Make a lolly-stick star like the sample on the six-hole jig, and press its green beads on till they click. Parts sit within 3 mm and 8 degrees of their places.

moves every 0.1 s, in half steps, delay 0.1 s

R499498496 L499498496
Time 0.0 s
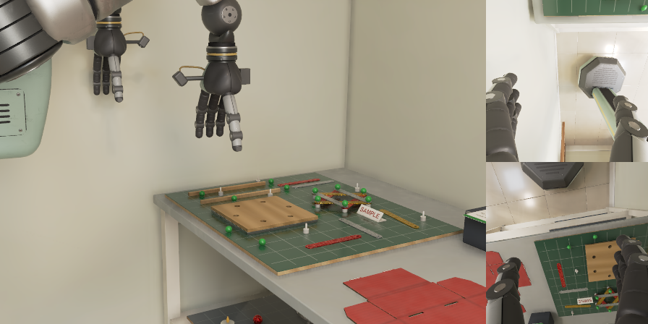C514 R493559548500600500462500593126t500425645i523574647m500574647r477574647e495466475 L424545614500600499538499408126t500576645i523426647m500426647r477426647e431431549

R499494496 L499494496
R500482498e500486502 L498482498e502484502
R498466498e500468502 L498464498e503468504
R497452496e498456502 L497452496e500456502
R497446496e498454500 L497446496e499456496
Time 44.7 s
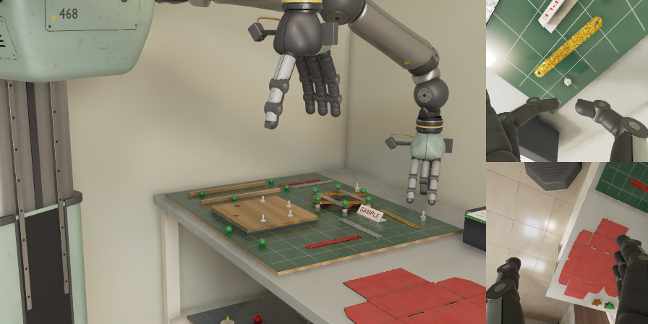C514 R523537479500600500561500579126t500425645i523574647m500574647r477574647e462443440 L609603594500600500538500593019t500520628i523398629m500482631r477397629e549493567

R498540498e503546504 L496540499e500546508
R496534501e503540505 L496530499e501540504
R496518501e501524506 L496514499e501526504
hold
hold
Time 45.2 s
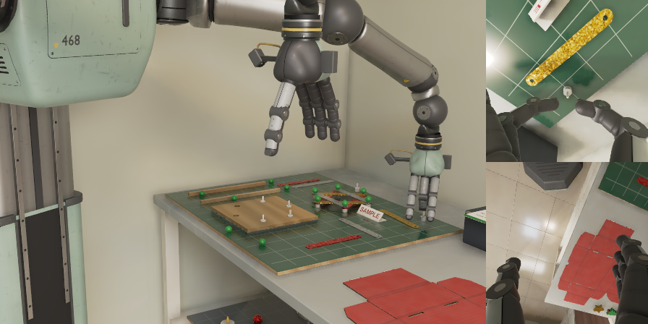C514 R523546478500600500561500579126t500425645i523574647m500574647r477574647e461453440 L609612594501600500538500593019t500520628i523398629m500482631r477397629e549502566

hold
hold
L496508499
L496518499500500502500
L494522501e493538526
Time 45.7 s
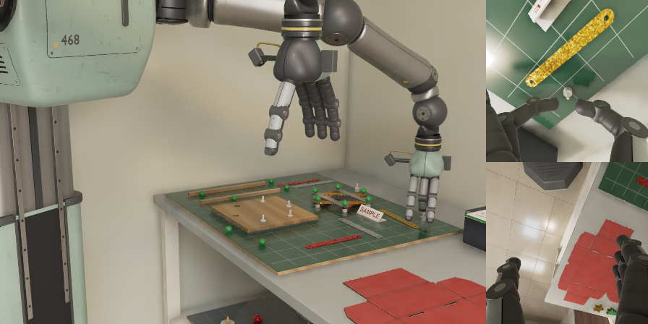C514 R523546478500600500561500579126t500425645i523574647m500574647r477574647e461452440 L609613594500600500538500593019t500520628i523398629m500482631r477397629e549503567

L494522501t500498500m500502500
L494516499t500495500m500505500
L496506499
L496500499m500505500
Lt500497500m500505500
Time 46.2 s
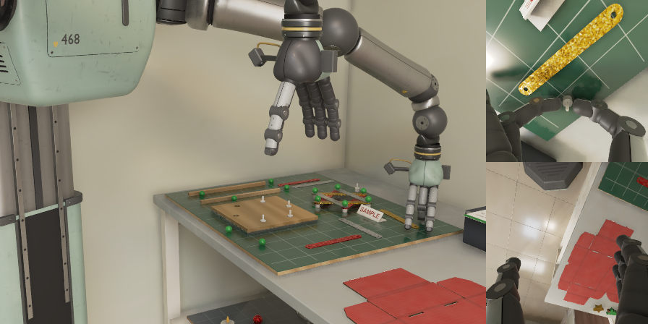C514 R523546479500600500561500579126t500425645i523574647m500574647r477574647e462452440 L609618594499600500538500593012t500516628i523398629m500486631r477397629e548509570

R496498499 Lt500497500m500505500
Lt500497500m500505500
Lt500500499m500502499r500501501
Lt500500499i500504504m500503498r500505505
Li500506505r500506505
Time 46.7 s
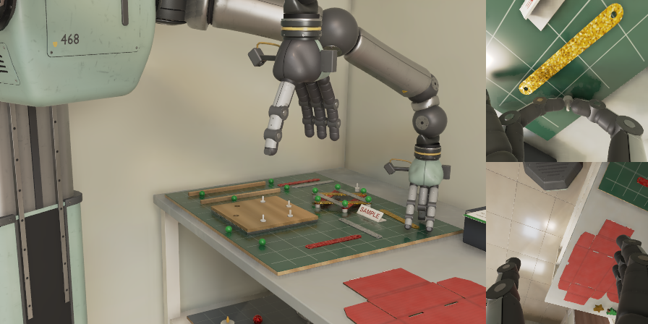C514 R523546478500600500561500579126t500425645i523574647m500574647r477574647e461452440 L609618594500600500538500593007t500515629i523398629m500490631r477397629e547509570

Lt500497499i500506505m500504498r500506505
L496492499r500505504
L496486499i500504503r500505504
L496478499
L494476499
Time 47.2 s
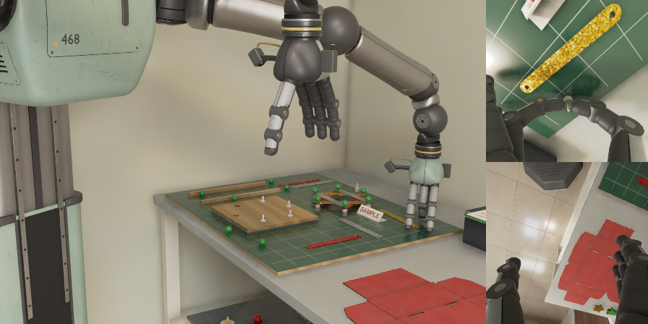C514 R523546478500600500561500579126t500425645i523574647m500574647r477574647e461452440 L609616594500600500538500593007t500515629i523405635m500490631r477405636e548508570

L494484499i500503502
L496492499
hold
hold
L481486498
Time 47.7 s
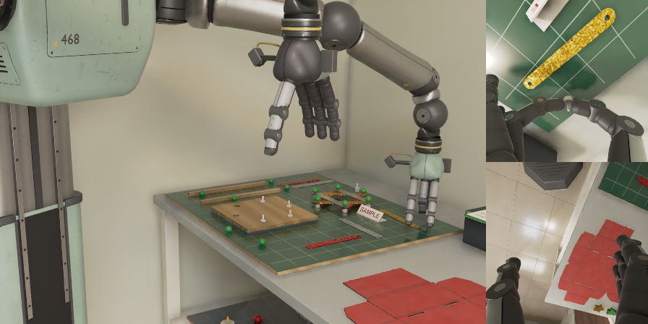C514 R523546478500600500561500579126t500425645i523574647m500574647r477574647e461452440 L609614594500600500538500593007t500515629i523408637m500490631r477407637e548506568

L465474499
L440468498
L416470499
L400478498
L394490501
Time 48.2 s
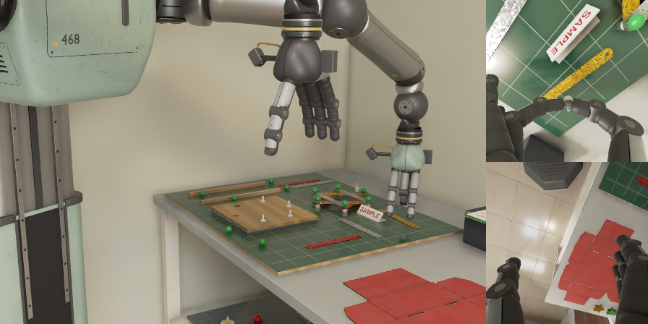C514 R523546478500600500561500579126t500425645i523574647m500574647r477574647e461452440 L592608594500600500538500593007t500515629i523408637m500490631r477407637e547497549

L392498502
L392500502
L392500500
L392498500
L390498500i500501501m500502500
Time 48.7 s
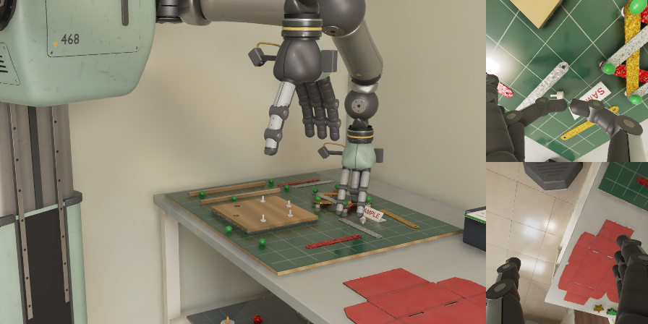C514 R523546478500600500561500579126t500425645i523574647m500574647r477574647e462452440 L567608594500600500538500593002t500513628i523408637m500493629r477407637e544497537

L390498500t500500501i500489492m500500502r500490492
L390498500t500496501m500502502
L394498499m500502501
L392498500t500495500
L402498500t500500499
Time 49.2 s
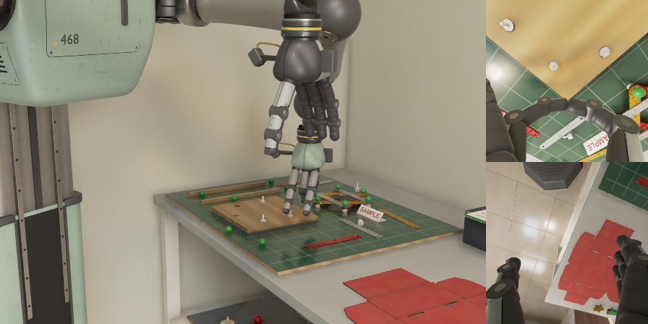C514 R523546478500600500561500579126t500425645i523574647m500574647r477574647e462452440 L535608594500600500538500593000t500510629i523399631m500495631r477398630e540501530

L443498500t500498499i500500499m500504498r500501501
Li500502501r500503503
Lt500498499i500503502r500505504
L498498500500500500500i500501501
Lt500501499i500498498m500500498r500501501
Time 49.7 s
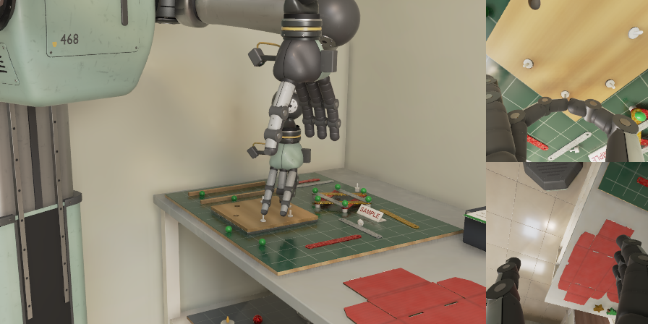C514 R523546478500600500561500579126t500425645i523574647m500574647r477574647e462452440 L528608594500600500538500593000t500510629i523405636m500495631r477401633e540502531

L496494499t500506500i500494495m500493499r500497498
Lt500509500i500493494m500488500r500495496
L498494500i500492493m500488501
L498494500t500506500i500493494m500492501
Li500496496
